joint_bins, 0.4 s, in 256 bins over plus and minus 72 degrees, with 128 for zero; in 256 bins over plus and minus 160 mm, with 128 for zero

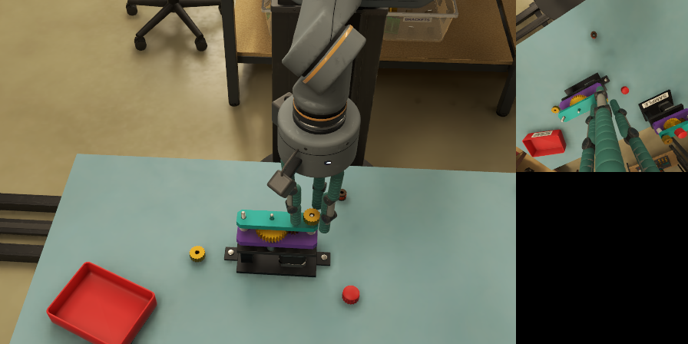R joints -16 26 38 95 -14 55 141, 601 -26 121, -1 0 -100, -25 97 1, 33. Torso joints 817. Base. Camera 1155 -46 857, -65 -7 -76, -8 100 -2

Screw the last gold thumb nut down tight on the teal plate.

133 122 121 126 125 138 101 67 128 128 128 128
